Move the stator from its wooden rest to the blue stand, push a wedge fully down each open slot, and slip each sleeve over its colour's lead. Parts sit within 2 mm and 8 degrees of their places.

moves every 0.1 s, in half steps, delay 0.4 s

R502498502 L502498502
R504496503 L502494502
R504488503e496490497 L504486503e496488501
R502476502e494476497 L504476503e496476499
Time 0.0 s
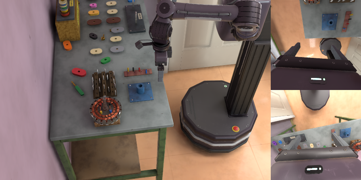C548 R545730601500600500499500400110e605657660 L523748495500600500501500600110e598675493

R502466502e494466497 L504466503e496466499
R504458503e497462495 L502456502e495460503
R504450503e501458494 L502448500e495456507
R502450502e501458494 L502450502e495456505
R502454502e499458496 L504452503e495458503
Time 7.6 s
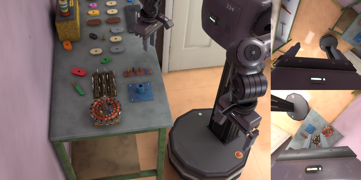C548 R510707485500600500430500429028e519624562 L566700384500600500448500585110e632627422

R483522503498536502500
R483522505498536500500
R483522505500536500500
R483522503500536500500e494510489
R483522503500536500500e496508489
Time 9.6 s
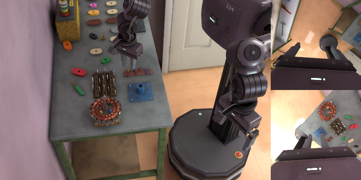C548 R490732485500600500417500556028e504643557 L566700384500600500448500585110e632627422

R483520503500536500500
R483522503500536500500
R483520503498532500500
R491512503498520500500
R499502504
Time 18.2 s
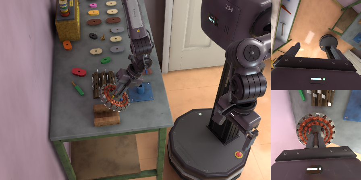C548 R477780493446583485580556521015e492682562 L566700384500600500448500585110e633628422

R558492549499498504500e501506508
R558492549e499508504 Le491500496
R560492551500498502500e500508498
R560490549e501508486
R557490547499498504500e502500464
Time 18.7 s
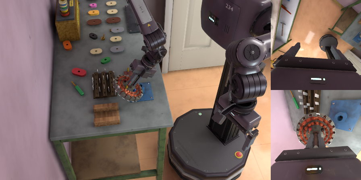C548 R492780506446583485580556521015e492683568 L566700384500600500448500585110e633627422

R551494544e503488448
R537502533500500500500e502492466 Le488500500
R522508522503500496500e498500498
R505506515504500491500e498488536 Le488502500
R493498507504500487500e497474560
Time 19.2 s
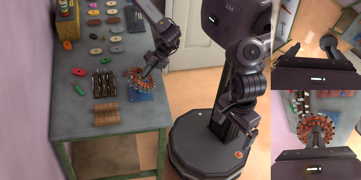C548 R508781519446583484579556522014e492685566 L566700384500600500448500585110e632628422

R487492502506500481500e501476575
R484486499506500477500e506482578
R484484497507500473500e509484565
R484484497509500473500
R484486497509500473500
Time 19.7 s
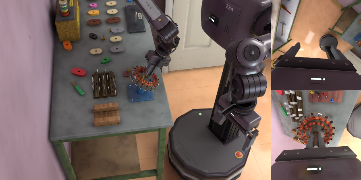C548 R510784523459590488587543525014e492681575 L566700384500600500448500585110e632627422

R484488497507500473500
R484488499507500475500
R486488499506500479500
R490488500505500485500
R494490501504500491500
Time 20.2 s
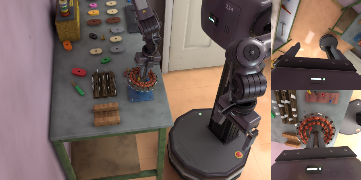C548 R505783521484598494595517527014e494679585 L566700384500600500448500585110e632628422

hold
hold
R502488502
hold
R502490502
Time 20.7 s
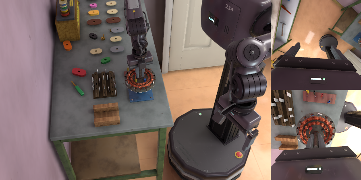C548 R502783520501600498596500528014e494678587 L566700384500600500448500585110e632628422

R502496502502496500500
R501504504502492502500
R501512504502490502500
R502516502502488500500
R502512502
R502504502
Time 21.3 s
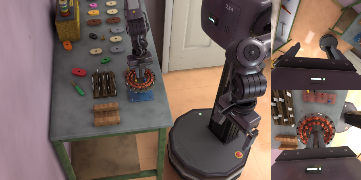C548 R502784520501600498596500529014e494679586 L566700384500600500448500585110e632628422

R502496502
R502502500500500500514
hold
hold
hold
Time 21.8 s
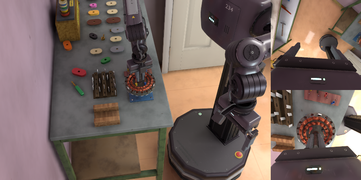C548 R502790521500600499593500536014e493682584 L566700384500600500448500585110e632628422

R502502502500500500500
hold
R504496503
R504484503e500488498
R504466503e501478504
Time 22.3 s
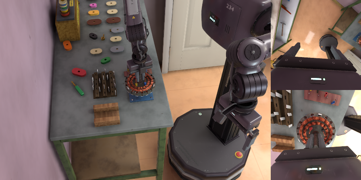C548 R502790520500600499593500536023e493682584 L566700384500600500448500585110e632628422

R501444504e504474513
R499428504e506468513
R492428501e505466515
R482442501500500500482e505474505
R460470499500506500500
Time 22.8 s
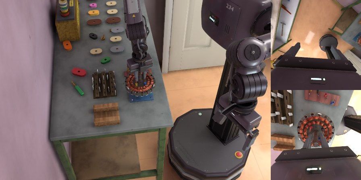C548 R502787520500600499593500536028e493679584 L566700384500600500448500585110e632627422

R440496493500510500500
R432522494500514500500
R428542493500516500500
R432554494500516500500
R438558493500514502500
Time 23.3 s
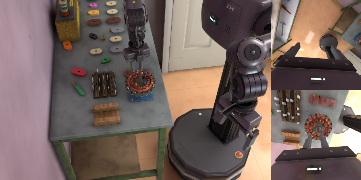C548 R497771520500600499594500534028e495672588 L566700384500600500448500585110e632627422

R450566495500514502500e491530462
R462572497500516502500e495536460
R474572497500514502500e498540465
R482568501500512502500e499540469
R490548500498510502500
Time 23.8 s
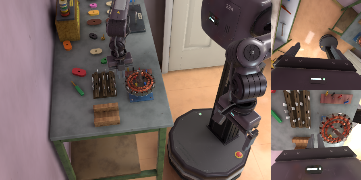C548 R476785517501600500598499519010e492680579 L566700384500600500448500585110e632627422

R500528502
R502510500500502500500
hold
R502498502
hold
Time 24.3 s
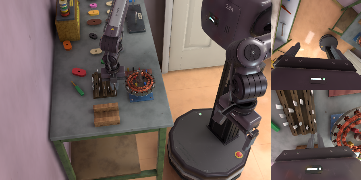C548 R470802517500600500600500508010e492688573 L566700384500600500448500585110e632628422

R502500502
R502506502500496502500
R502512502
R502512502500498500500
R502510502
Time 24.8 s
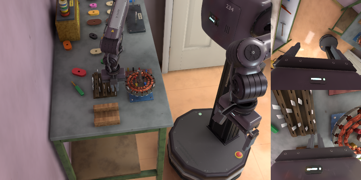C548 R470803517500600500600500507010e492689573 L566700384500600500448500585110e632628422

R502506502
hold
hold
R502498500498500500490
hold
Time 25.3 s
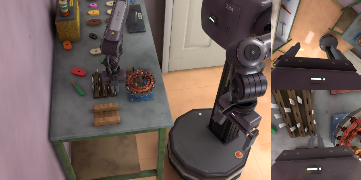C548 R470806517500600500600500509010e492691572 L566700384500600500448500585110e632628422

hold
hold
hold
hold
R502496502
R502486502
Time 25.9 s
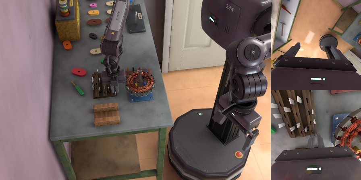C548 R470806517500600499600500509004e492691572 L566700384500600500448500585110e632628422

R502470502
R504444503500504500500
R509422506500510500500
R524414512500514500500e501456531 Le490500498
R540418517500514500500
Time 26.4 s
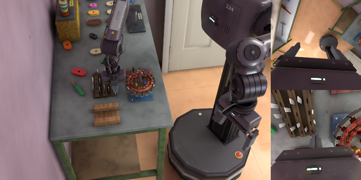C548 R470804517500600499600500509001e492689574 L566700384500600500448500585110e632628422

R553448522502512500500
R559482523502510498500
R540508515500508498500
R517520507
R507514505500502500500
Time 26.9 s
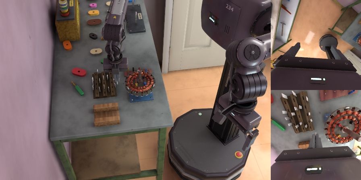C548 R475785519499600499600501500001e493680582 L566700384500600500448500585110e632628422

R504504503
hold
hold
R500504502
R500508502
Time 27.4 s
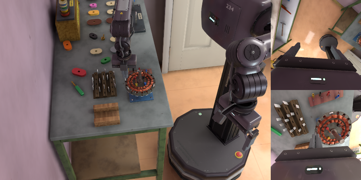C548 R484786522500600500600500494001e494681587 L566700384500600500448500585110e632628422

R500510502
R500512502
R500514502
R500516502
R500518502
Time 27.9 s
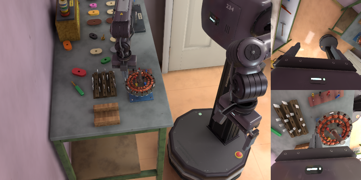C548 R484787522500600500600500494001e494682586 L566700384500600500448500585110e632628422

R500516502
R502512502
hold
R502508502
hold
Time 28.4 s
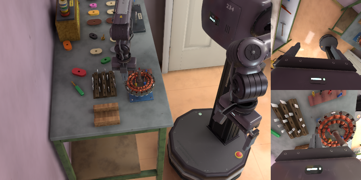C548 R483790522499600500600501494001e493683585 L566700384500600500448500585110e632628422

R502506502500500498510
R502506502500500498509
hold
hold
R502498502
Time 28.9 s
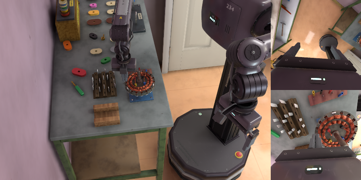C548 R483791522500600500600500494001e493684585 L566700384500600500448500585110e632628422

R502488502
R502472502e500484502
R498474502e498484500
R491490503e496492497
R493504505
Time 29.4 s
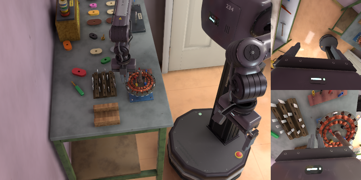C548 R483792522501600500600499494010e493684585 L566700384500600500448500585110e632628422

R498510502
R500514502
R500516502
R500524502
R500528502
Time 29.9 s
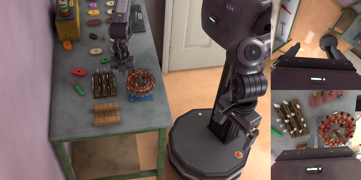C548 R482789522500600500600500494010e493681585 L566700384500600500448500585110e632628422

R500522502
hold
R503502505
R501488504 L502498502
R494474509500492502500
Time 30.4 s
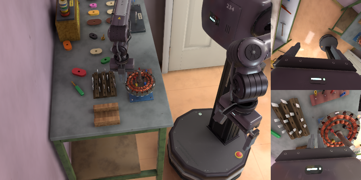C548 R481792522500600500600500494010e493684584 L566700384500600500448500585110e632628422

R481464515500480502500
R472480521500472500500
R461506525500468500500
R463532524500468500500
R472546519500468500500e493512481
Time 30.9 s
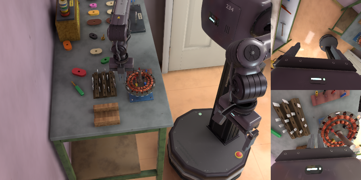C548 R480790523500600500600500496010e493682585 L566700384500600500448500585110e632628422

R481550513500468500500
R488548508500470502500
R497538506500480502500
R500524502500488500500
R502514502
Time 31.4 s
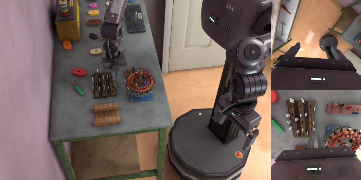C548 R470795529500600500596499529010e493683584 L566700384500600500448500585110e632628422

hold
hold
hold
hold
hold
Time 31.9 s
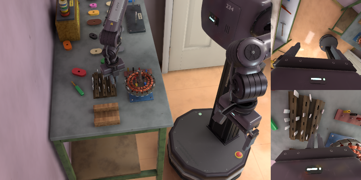C548 R469803529501600500591499542010e493686582 L566700384500600500448500585110e632628422

R502498500
hold
R502498500
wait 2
R502506502
R502512502
R502514502
R502510500498498502500
R502504500
R502500502500500500500
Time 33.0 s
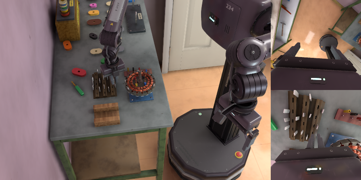C548 R469804529500600500591500542010e493686582 L566700384500600500448500585110e632628422

R502500502
R502500502500500500490
hold
hold
hold
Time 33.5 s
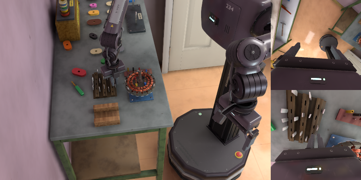C548 R469806529500600500590500543010e493688581 L566700384500600500448500585110e632628422

hold
hold
R502490500
R502476500
R502464502500508500500
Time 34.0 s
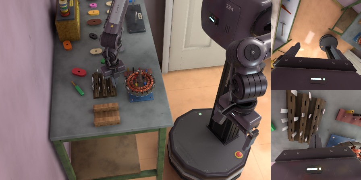C548 R469806529500600500590500543001e493688581 L566700384500600500448500585110e632628422

R502458502500522500500
R504456503500532500500
R508454501500536500500
R514454501500536500500
R520454500500536500500
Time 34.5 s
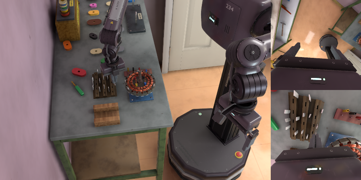C548 R469800529500600500594500535001e493685584 L566700384500600500448500585110e632628422

R527458499500536500500
R531460499500538500500
R535466500500538498500
R541474499500536498500
R541490497500534500500
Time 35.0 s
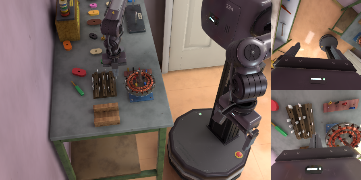C548 R473788529500600499600500504001e494682590 L566700384500600500448500585110e632628422

R537508499500532500500
R526518501500526500500
R514518501500516500500e497504493
R506514501
R502504500500502500500
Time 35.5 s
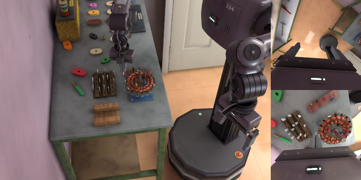C548 R483783528500600500594500467001e496682594 L566700384500600500448500585110e632628422

hold
hold
R502502500500498500500
R500504498500496500500
R500506498
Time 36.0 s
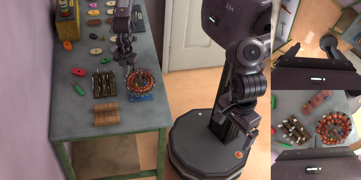C548 R485786528500600500592500460001e496683593 L566700384500600500448500585110e632628422

R502504500
R502506502
R502510502
R502514502
R501516504
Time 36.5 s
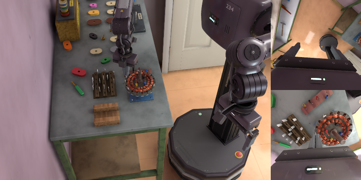C548 R485787527500600500592500461001e495683592 L566700384500600500448500585110e632628422

R501518504
R501518504
R501512504
hold
hold
